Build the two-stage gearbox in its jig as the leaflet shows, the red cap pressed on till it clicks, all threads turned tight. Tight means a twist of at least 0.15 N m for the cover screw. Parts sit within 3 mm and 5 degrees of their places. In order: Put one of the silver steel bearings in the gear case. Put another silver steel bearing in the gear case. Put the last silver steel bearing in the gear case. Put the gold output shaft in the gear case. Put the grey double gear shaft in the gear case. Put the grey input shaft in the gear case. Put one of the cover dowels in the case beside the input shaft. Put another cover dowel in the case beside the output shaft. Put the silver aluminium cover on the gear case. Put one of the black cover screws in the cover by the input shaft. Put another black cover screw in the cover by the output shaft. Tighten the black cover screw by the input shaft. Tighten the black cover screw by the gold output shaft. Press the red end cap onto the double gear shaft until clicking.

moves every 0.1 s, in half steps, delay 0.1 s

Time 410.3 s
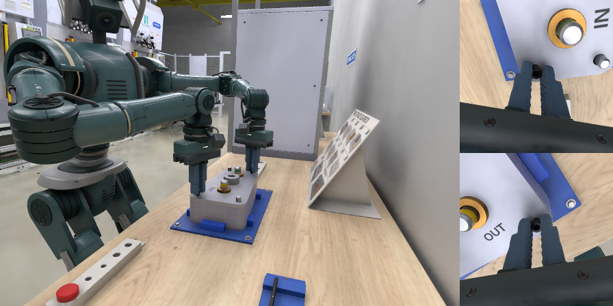C514 R480565409500600500422500438012e431520353 L517566456499600501435499576011e498500528

R496502499500606502500 L500500500498604500500
R498502502500606502500 L500500500498604500500
R498500502500606502500e500506502 L500500500500604498500
R498500502502600500500 L500500500500604498500
R498500500500562500500 L500500500500604500500
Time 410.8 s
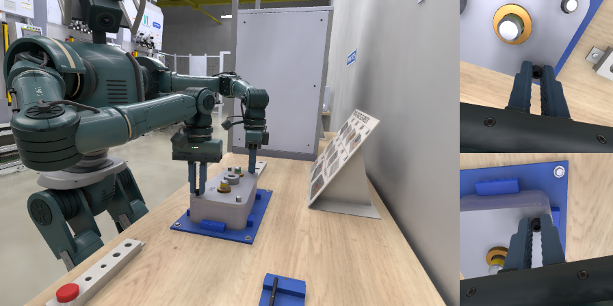C514 R480565409500600500405500531012e431522353 L517566456500600500529500596011e498500528

R498500500500520502500 L500500500500604500500
L500500500500604500500
L500500500500596500500
L500500500500558500500
L500500500500520500500
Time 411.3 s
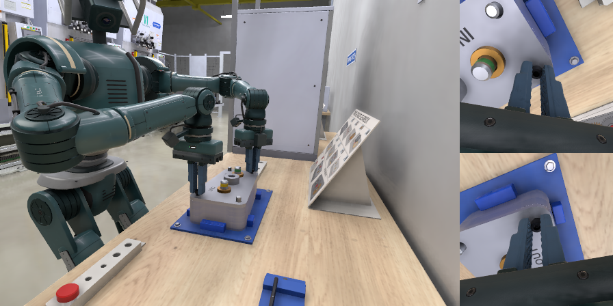C514 R480565409499600500408499540012e431523353 L517566456499600500591500542011e498501528

hold
hold
R498500502500454500510 L500500500500454500510
R498500502500408500508 L500500500500406500508e500494500
R500500500500392500500 L500500500500392500500
